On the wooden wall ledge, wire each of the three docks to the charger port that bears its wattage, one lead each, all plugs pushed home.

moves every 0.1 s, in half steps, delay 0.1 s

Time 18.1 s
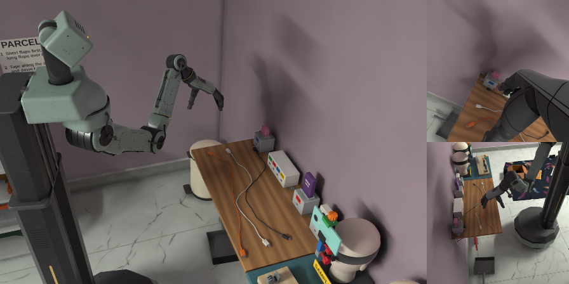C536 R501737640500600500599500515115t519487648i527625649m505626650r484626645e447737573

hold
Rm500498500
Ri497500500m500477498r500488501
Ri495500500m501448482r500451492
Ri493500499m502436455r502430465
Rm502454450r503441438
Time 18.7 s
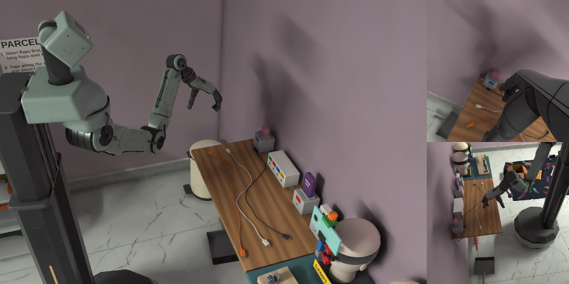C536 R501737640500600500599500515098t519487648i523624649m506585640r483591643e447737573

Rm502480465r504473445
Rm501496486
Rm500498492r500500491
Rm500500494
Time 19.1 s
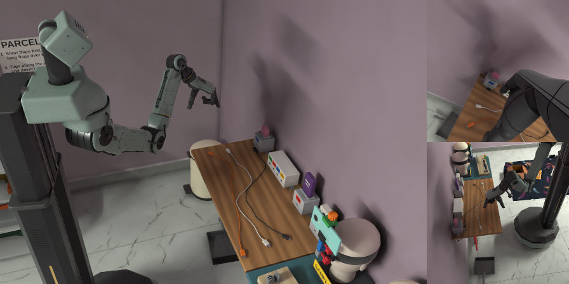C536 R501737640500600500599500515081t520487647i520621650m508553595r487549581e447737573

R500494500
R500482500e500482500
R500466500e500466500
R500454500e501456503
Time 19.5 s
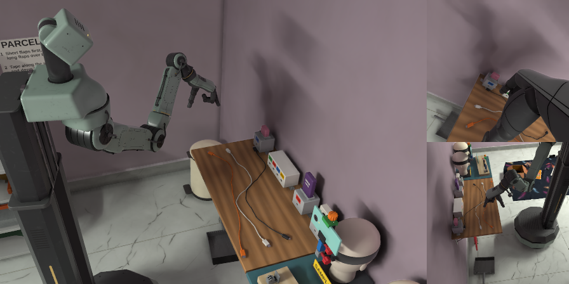C536 R501735640500600500599500515081t520487647i520621650m508553590r487548580e447736573

R499452497e501456503
R501456498e500458500
R500458500e500458500
R500460500e500458500
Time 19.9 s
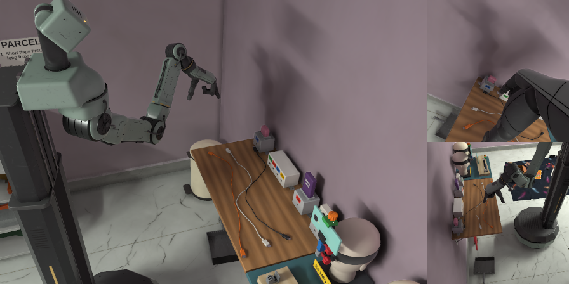C536 R501725640500600500599500515081t520487647i520621650m508553590r487548580e447726573

R500462500e499460497
R500474500e498468495
hold
hold
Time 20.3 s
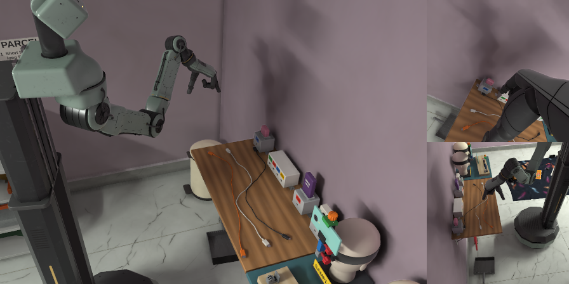C536 R501716640500600500599500515081t520487647i520621650m508553590r487548580e447717573

R500500500
hold
hold
hold
B501500504
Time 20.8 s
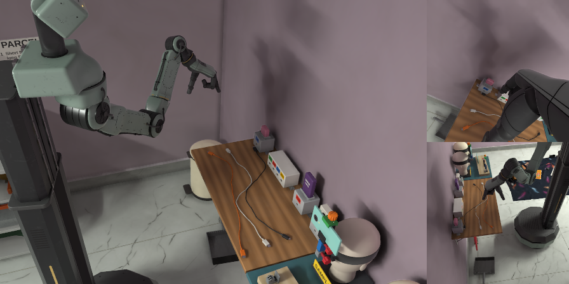C536 R501717640500600500599500515081t520487647i520621650m508553590r487548580e447717573

B501500511
B502500518
B503500525
R497498501 B504500531
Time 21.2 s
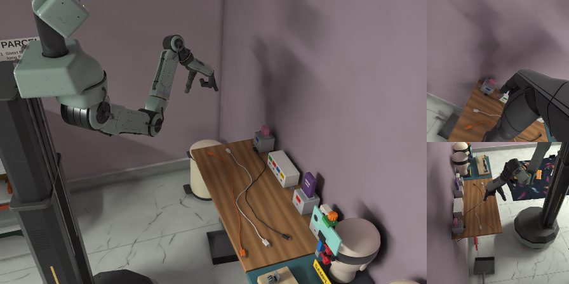C536 R497717643500600500598500518081t520487647i520621650m508553590r487548580e445717574

B505500537
B506500543
B506500548
B507500553
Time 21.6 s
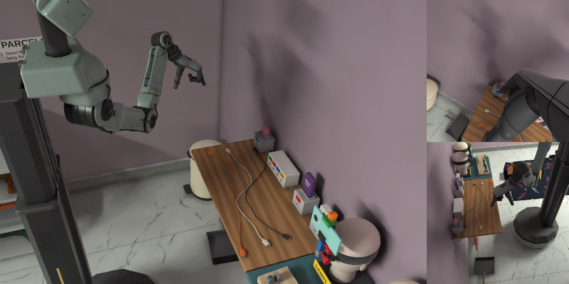C536 R482717654500600500596500529081t520487647i520621650m508553590r487548580e438717580

R497500501 B507500557
B508500560
B508501563
B508501565
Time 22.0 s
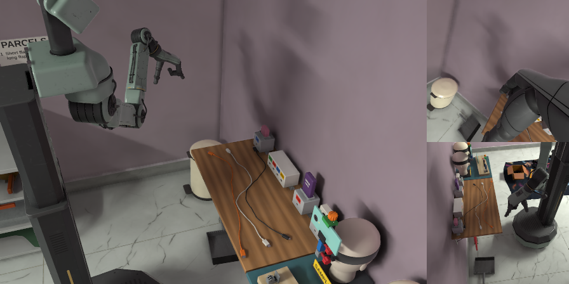C536 R460717666500600500590500543081t520487647i520621650m508553590r487548580e426717587

B508501566
B509501566
B509501566
B509501565
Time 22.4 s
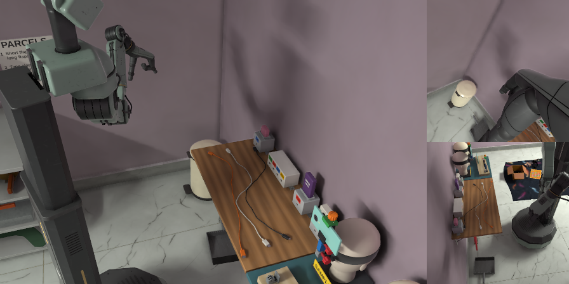C536 R427717676500600500580500560081t520487647i520621650m508553590r487548580e410717592

B508501564
B508501562
B507501558
B507501554
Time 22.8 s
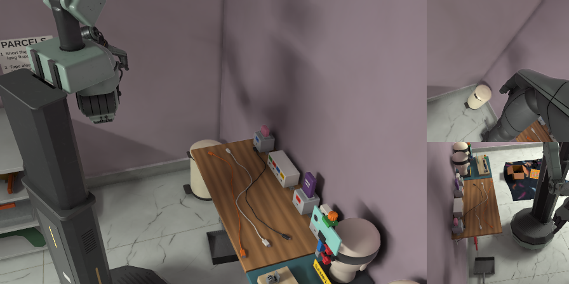C536 R390717680500600500564500577081t520487647i520621650m508553590r487548580e394717593

B507500550
B506500546
B505500541
B504500535
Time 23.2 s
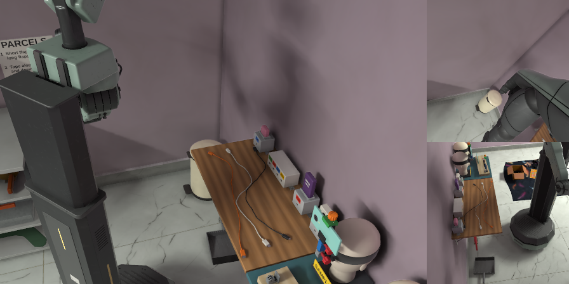C536 R366717677500600500553500585081t520487647i520621650m508553590r487548580e382717592

R502500499 B503500528
B503500522
B502500516
R504498501 B501500509
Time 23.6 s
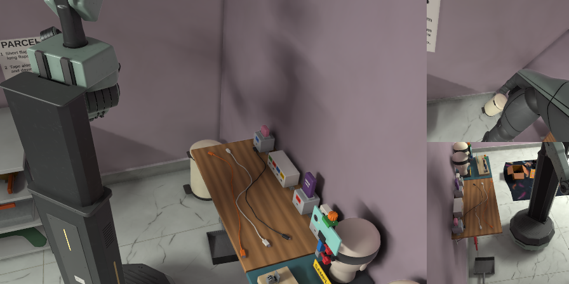C536 R349717673500600500543500590081t520487647i520621650m508553590r487548580e375717591

B503500500
B510500488
B522500473
R506504507 B533499460
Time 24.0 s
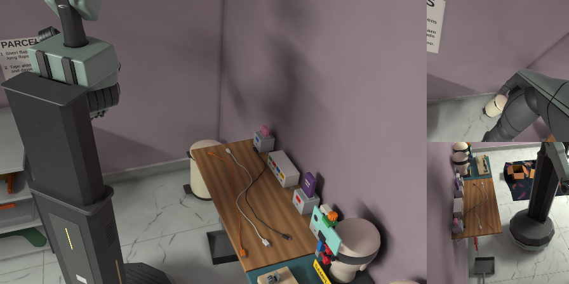C536 R349716674500600500543500590081t520487647i520621650m508553590r487548580e375717593

R509506510 B541498450
B546498445
R504498499 B546498446
B543498450
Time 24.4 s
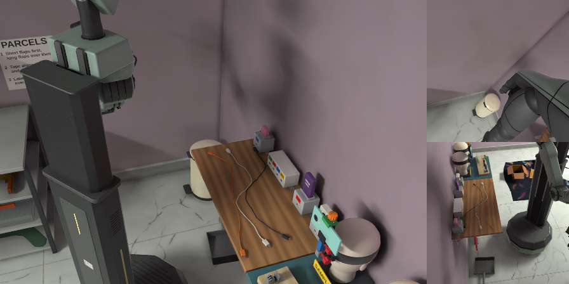C536 R377717695500600500553500585081t520487647i520621650m508553590r487548580e397717612

B537498457
B528499468
B516499482
R491496496
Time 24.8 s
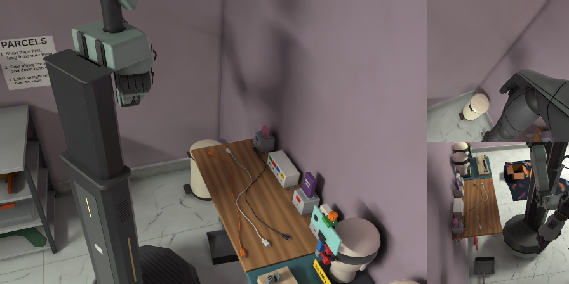C536 R415717713500600500565500576081t520487647i520621650m508553590r487548580e419717628

R490496494
hold
hold
hold
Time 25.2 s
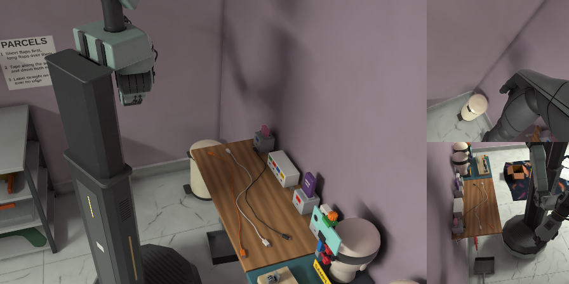C536 R418716715500600500567500575081t520487647i520621650m508553590r487548580e420717629

hold
hold
hold
hold
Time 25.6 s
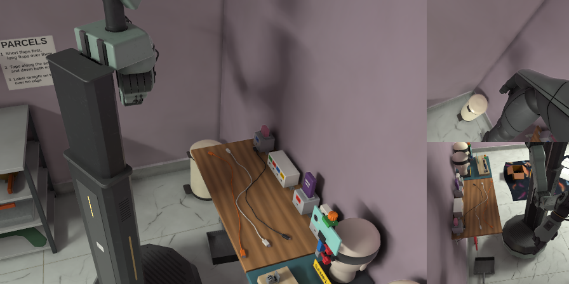C536 R419717715500600500567500575081t520487647i520621650m508553590r487548580e420717629

hold
E495500
E476498
E446496
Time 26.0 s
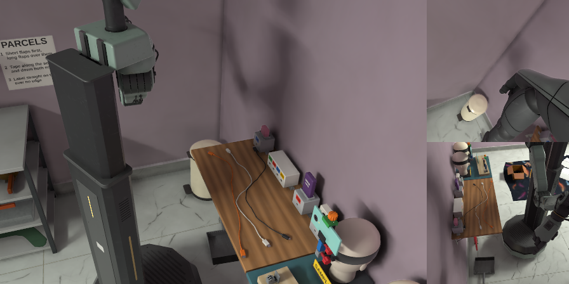C536 R419717715500600500567500575081t520487647i520621650m508553590r487548580e420717629

E412493
E385491
E369490
E368490
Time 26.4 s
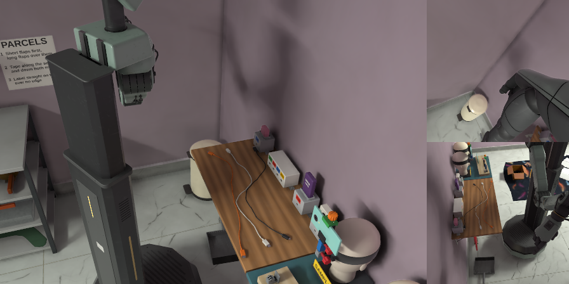C536 R419717715500600500567500575081t520487647i520621650m508553590r487548580e420717629

E382491
E408493
E443496
hold
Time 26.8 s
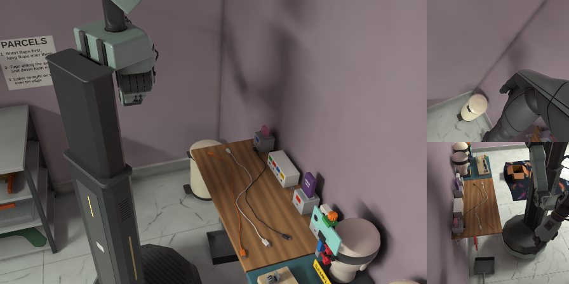C536 R419717715500600500567500575081t520487647i520621650m508553590r487548580e420717629

hold
hold
hold
hold
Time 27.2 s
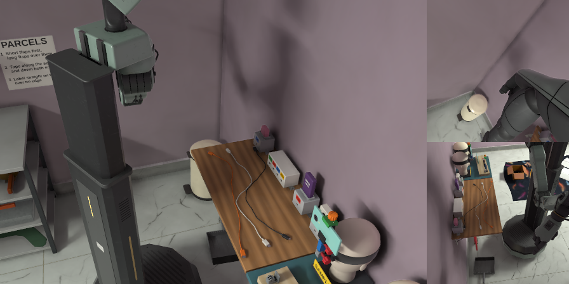C536 R419717715500600500567500575081t520487647i520621650m508553590r487548580e420717629

hold
R528516483500496500500t500501500i500499500
R559534465502494502500t500505501i500496500
R578544455502498502500t500508501i500494500
R584546452502506502500t500510501i500494499
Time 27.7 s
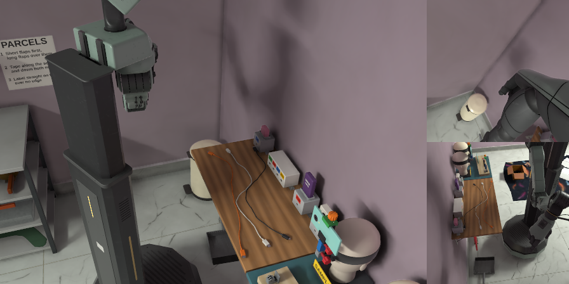C536 R427722710499600501565500576074t520490648i520614652m508553590r487548580e425723625

R582546451502512502500t500510500
R580548451502516502500t500510500
R580548451500524500500t500510500i500498499
R582548451500530500500t500509499i500494500
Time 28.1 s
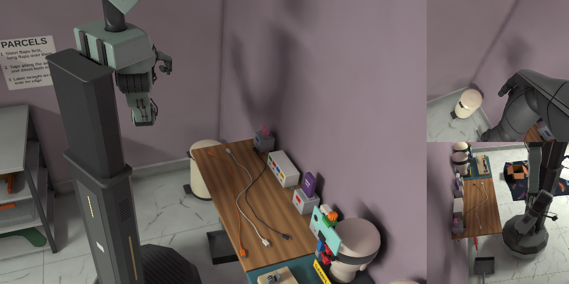C536 R443731701497600503570500571060t520502649i520609650m508553590r487548580e435735614

R582548451502532500500t500510493i499490495
R580548451502534500500t501511486i500490490
R580546451500534500500t501510484i501491485
R580546451500534500500t501506488i502492485
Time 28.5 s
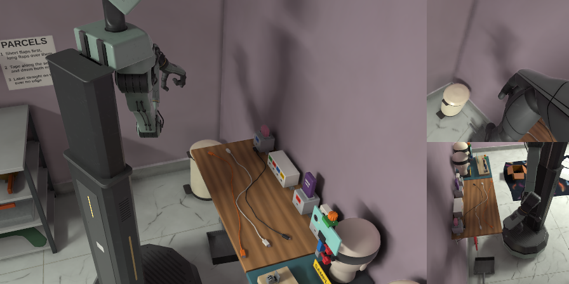C536 R464743688497600505587500549038t521518639i520596643m508553590r487548580e442742603

R580548453502536500500t501506493i502491490
R580548453502536500500t501508497i502491496
R582548451502536498500t501504498i501497499
R580548451502536498500t500501499i500496500
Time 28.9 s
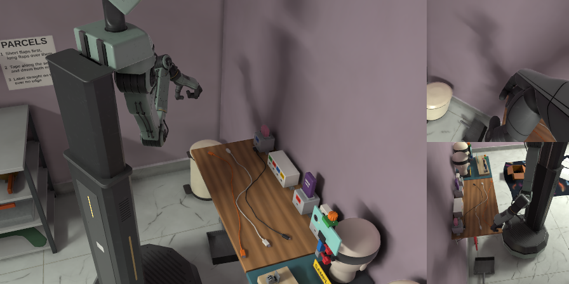C536 R482754678498600508597500524023t522526629i523585630m508553590r487548580e447747594

R578546451502536498500
R579544447502536498500t500501500
R574542438502536498500t501500500
R567540431502536498500t501503500i501497499m500500499r500500499
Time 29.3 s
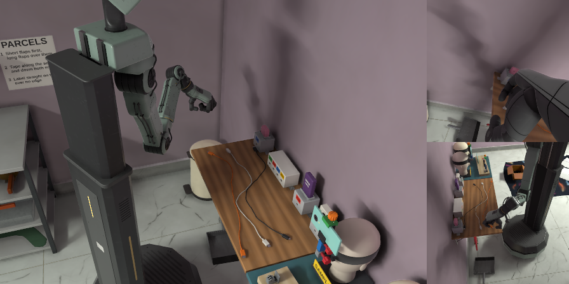C536 R500764666501600510600500496021t522527629i523582630m508553590r487548580e451750586

R558534422502536498500t500501500i500499500m500499500r499500500
R551528413502536498500m500499500r499500500
R543522406500536498500t500502500i500501500m500500501r500500501
R538520404500536498500t500502500i500501500
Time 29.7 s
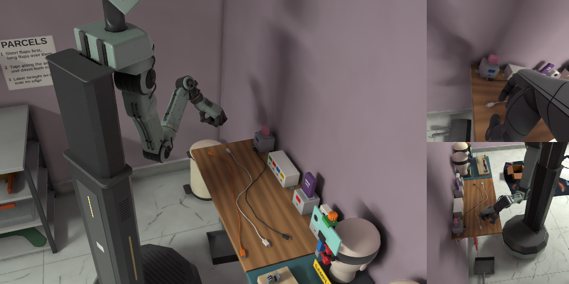C536 R512771651504599512596500472019t522528629i523581630m508552589r486548579e453753576

R536520404500536498500
R536518404500536498500
R536518404500538498500
R536518404500538496500
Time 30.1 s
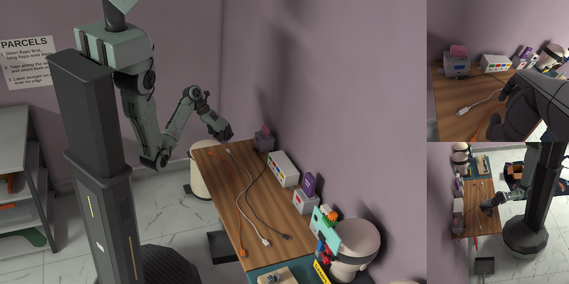C536 R521775626508599511582500443018t523530629i523582630m508552590r487548580e451755566

R536518404500536496500
R536518404500536498500
R536518404500538498500
R535520405500538496500
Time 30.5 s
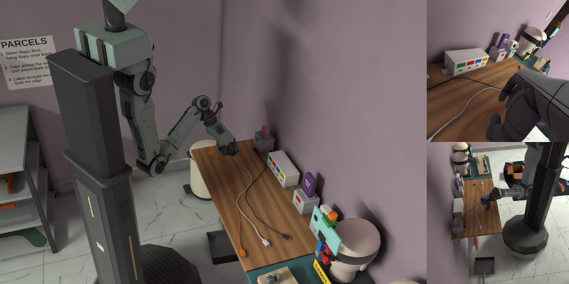C536 R528779607512599510566500425018t523530629i523582630m508552590r487548580e449756559

R537518406498538496500
R537518406498538498500
R535518407498536498500
R535518411498536496500
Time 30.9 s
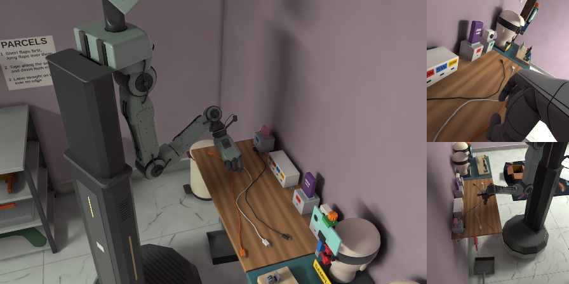C536 R538784583517598506538500407018t523530629i523582630m508552590r487548580e449756556

R532516415498538496500
R532516417498538498500
R534516417498538498500
R534516417498538496500
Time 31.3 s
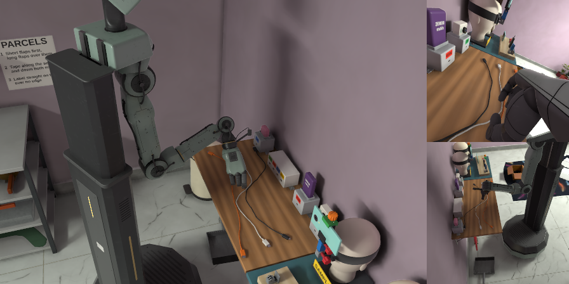C536 R545788563519598501510499400018t523530629i523582630m508552590r487548580e451756556

R534516415498538496500
R534514415498538498500
R534514417496536498500
R536514418496536498500
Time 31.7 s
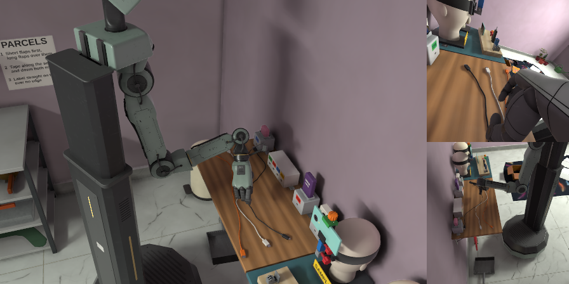C536 R551791546521598496484499401018t523530629i523582630m508552590r487548580e459755556

R536516418498538498500
R536516418498538498500
R536514418496538498500
R536514418496536498500
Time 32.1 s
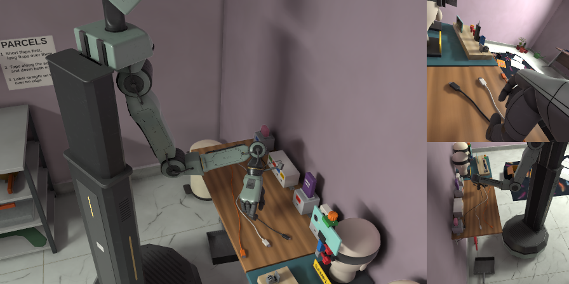C536 R560795525520597488453499412018t523530629i523582630m508552590r487548580e472752555

R534514417498536498500
R531514421498536498500
R528510435498528498500
R520506454498520498500
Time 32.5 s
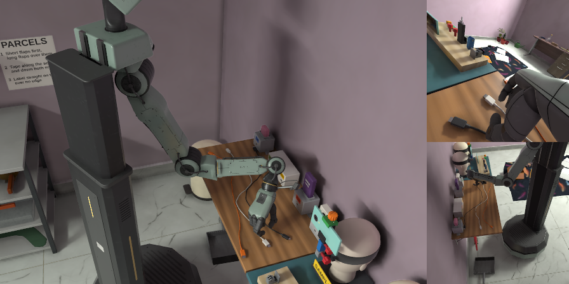C536 R567799507517597481431498428018t523530629i523582630m508552590r487548580e488746549

R509502477
R503500494498502500500
hold
hold
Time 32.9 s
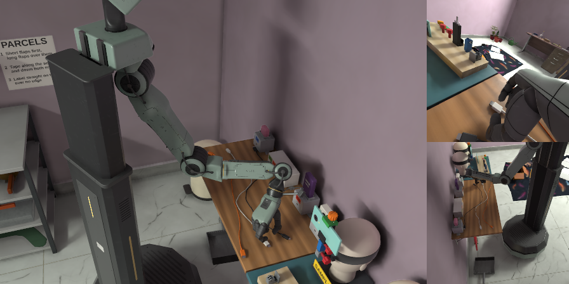C536 R568800502516597479426498433018t523530629i523582630m508552590r487548580e494743547

R500498500
hold
R491506495
R478516485
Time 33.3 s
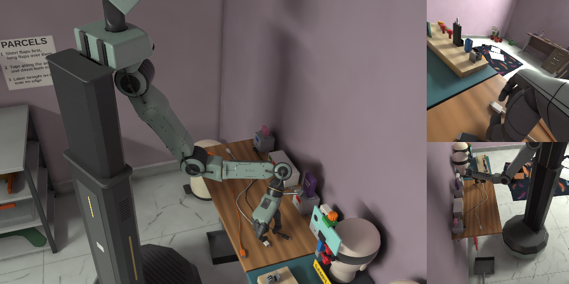C536 R568800502516597479426498433018t523530629i523582630m508552590r487548580e494743547

R474526483
R483532490
R493530495
R498524500
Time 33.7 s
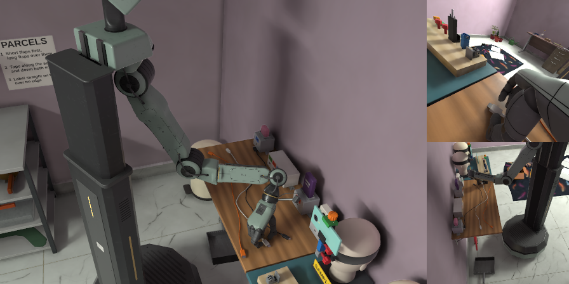C536 R564805499516597480426498433018t523530629i523582630m508552590r487548580e490745546

R500514500
R498510500
hold
Rt499499502
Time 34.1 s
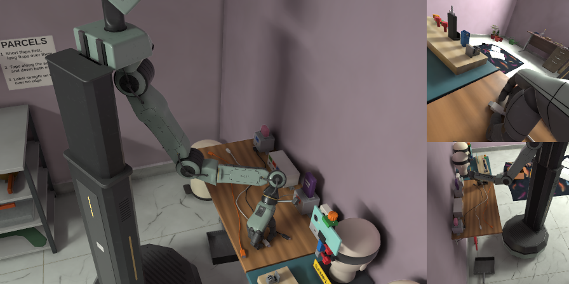C536 R564807499517596479426499433017t523531627i523582630m508552590r487548580e490745546

hold
R498508500
R498504500
R498502500t499498502
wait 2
Rt499501501i500498500
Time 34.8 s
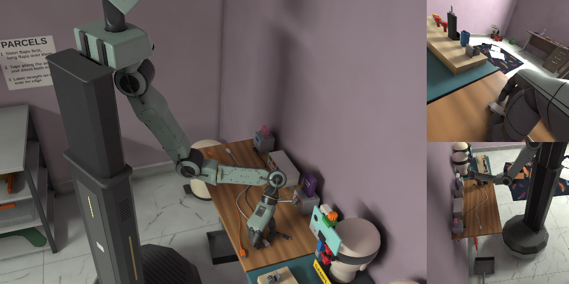C536 R564807499517596480426499433017t522531629i523582630m508552590r487548580e490745546

Rt500505500i501495500
hold
Ri501495500
Ri500495500
Rt499502500i500495500
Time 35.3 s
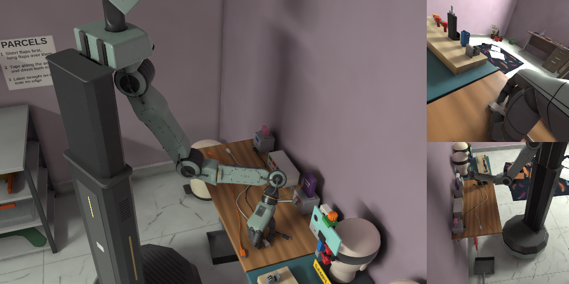C536 R564807499517596480426498433011t523534628i524577630m508552590r487548580e490745546

Rt499502500i500495500
Rt499503500i500495500
Rt500504500i501495500
Rt500499500i500499500
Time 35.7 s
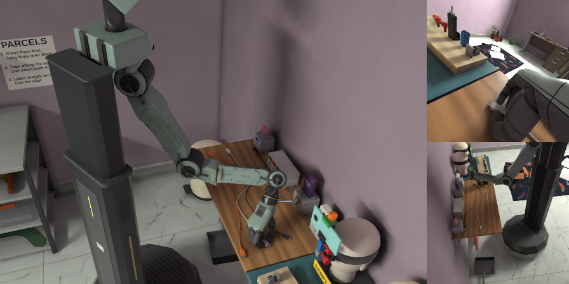C536 R564807499516596480426498433006t523537628i524571631m508552590r487548580e490745546

Rt500502499i501497498m500500498r500500498
Rt500506497i501494496m500499496r500500496
Rt500509497i501492496
Rm500500496r500500496
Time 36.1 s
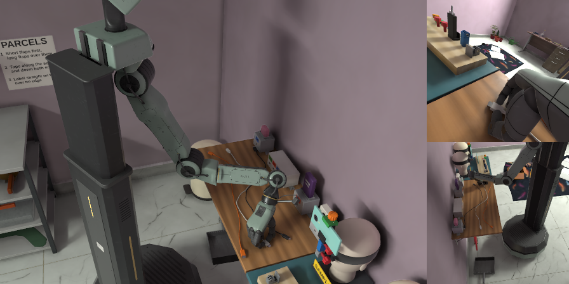C536 R564807499516597479426498433004t523538628i525569630m508552588r487548578e490745546

Rt501509497i502491496m500500496r500500497
Rm500500496r500500497
Rm500500496r500501497
Rm500500496r500501497
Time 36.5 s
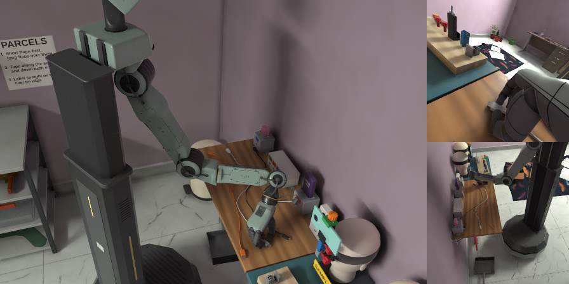C536 R564807499516596479426498433003t523538628i525569630m508552583r487548574e490745546

R498494504500498500500
R497476508500494500500m500500497r500501497
R496452514500486500500t501506498i501493497m500501497r500501497
R491432521500476500500t500504499i500496498r500501497
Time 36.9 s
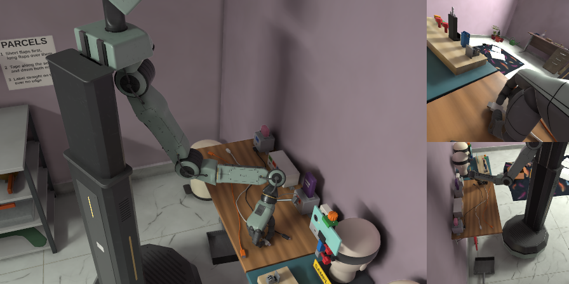C536 R564805500517597480428498431003t522538628i525569631m508552579r487550571e488746546

R489422525500470500500i500495498m500501498r500501498
R489414529500466500500t501506498i501494497m500501499r500501499
R490414535500462500500t501507498i501493497
R487420545498462500500t501508497i501492496
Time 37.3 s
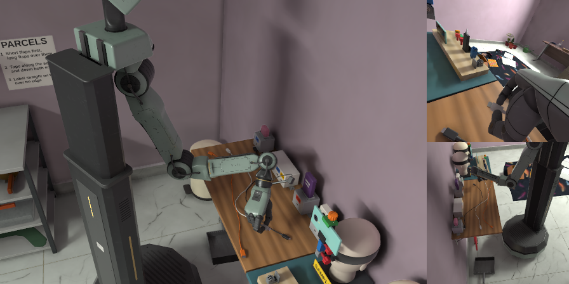C536 R562788505521597484444499417004t522538628i524569631m508553576r486551567e479750549

R485430561498462500500t501509496i501491495
R483448577500462500500
R482468586500464500500
R481486594500464500500
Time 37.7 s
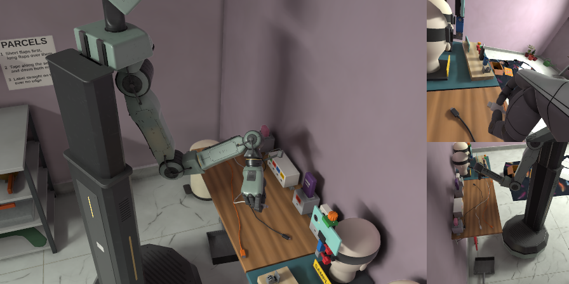C536 R559773518525596490471498404004t522538628i524569631m508554576r486551567e470753552

R480498600500464500500
R480504602500466500500
R480504604502468500500
R479504606502468500500
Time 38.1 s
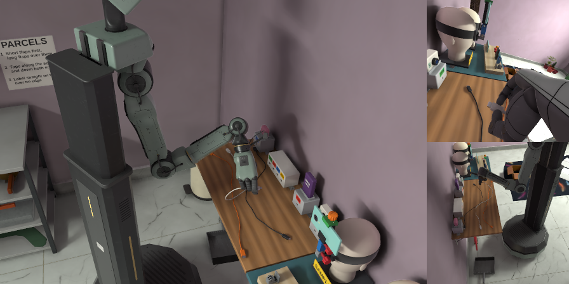C536 R554771540527596496497497400004t522538628i524569631m508554576r486551567e460755556

R482504605502472500500
R484508605502478500500
R490516604502484500500
R507530597502488500500
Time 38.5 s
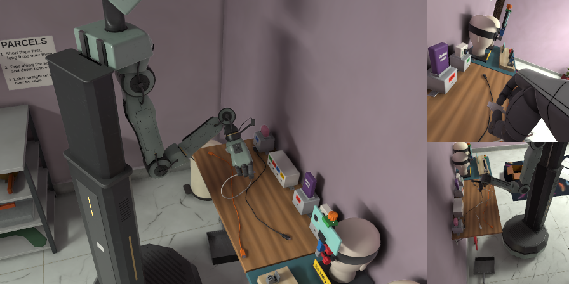C536 R550772563528596502517497402004t522538628i524569631m508554576r486551567e455756557

R526546586502490502500
R545564566502490500500
R559574545502492500500
R565578530502492500500
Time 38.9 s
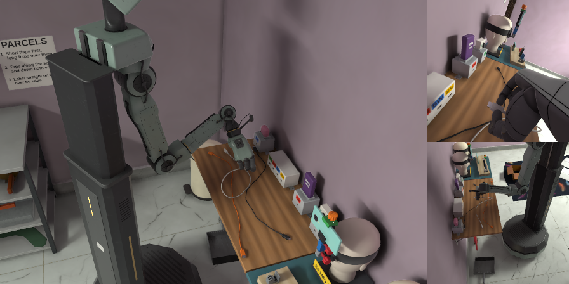C536 R555782582527596503525496403004t522538628i524569631m508554576r486551567e460755563

R562572521502492498500
R550558518502492498500
R535540512
R517520506
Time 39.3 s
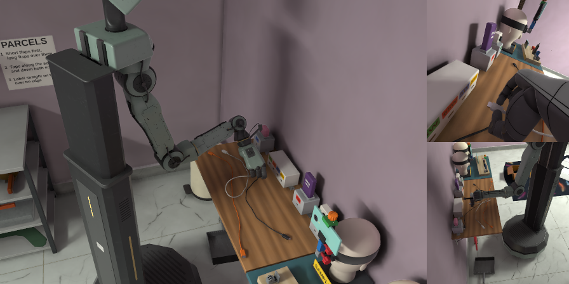C536 R568797587526596505530497405004t522538628i524569631m508554576r486551567e467753566

hold
Rt502507498i502492496
Rt502504499i501495498
R506502501i501496498
